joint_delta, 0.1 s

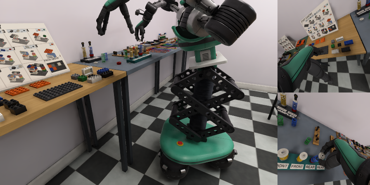R joints 141 40 -107 131 83 -97 120, 437 -115 942, 1 0 -100, 83 -56 0, 24, tips 15 26 125, 24 65 126, 6 65 126, -9 41 65, -21 39 58. L joints 121 114 -69 130 92 -89 27, 361 431 1021, -1 -1 -100, -98 -19 1, 96, tips 15 12 123, 21 -106 124, 4 -106 125, -13 -107 122, -28 -104 102. Torso joints 148. Base. Camera 90 1010 1042, 28 -87 -41, -95 -30 -3

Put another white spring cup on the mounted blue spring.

R495498498503500498511497t500503500i500499500m500499499r500500500l500500500 B500500500
